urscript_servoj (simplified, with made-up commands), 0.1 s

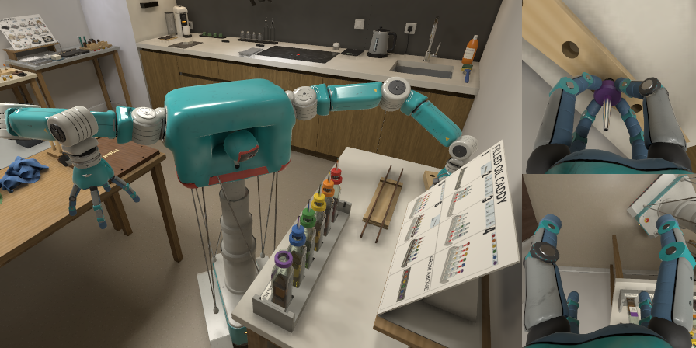R joints 76 100 -52 122 115 -99 -46, 331 -393 1140, 0 0 -100, 0 100 0, 126, tips 0 -73 123, 72 0 123, 0 72 123, -72 0 123. L joints 66 90 -99 61 -60 63 -148, 382 697 902, 0 -1 -100, -57 -82 1, 28, tips 0 18 123, 21 0 123, 0 -23 123, -20 0 123. Torso joints 472. Base. Camera 1010 -206 1627, -78 25 -57, 32 95 -2
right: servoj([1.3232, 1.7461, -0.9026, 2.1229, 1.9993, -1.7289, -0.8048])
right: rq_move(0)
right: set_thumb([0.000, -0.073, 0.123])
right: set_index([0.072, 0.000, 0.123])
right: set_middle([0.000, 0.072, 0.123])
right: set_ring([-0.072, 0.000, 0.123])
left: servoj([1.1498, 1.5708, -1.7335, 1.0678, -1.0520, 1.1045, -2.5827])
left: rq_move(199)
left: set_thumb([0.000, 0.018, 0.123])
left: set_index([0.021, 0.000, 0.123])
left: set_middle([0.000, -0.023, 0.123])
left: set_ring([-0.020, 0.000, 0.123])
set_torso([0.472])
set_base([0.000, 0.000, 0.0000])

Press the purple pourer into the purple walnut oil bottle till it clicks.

left: servoj([1.2481, 1.6474, -1.7084, 1.1646, -1.1242, 1.1968, -2.5106])
left: rq_move(231)
left: set_thumb([0.000, -0.006, 0.108])
left: set_index([-0.012, 0.000, 0.101])
left: set_middle([0.000, 0.012, 0.101])
left: set_ring([0.013, 0.000, 0.101])
set_base([0.000, 0.000, -0.0005])
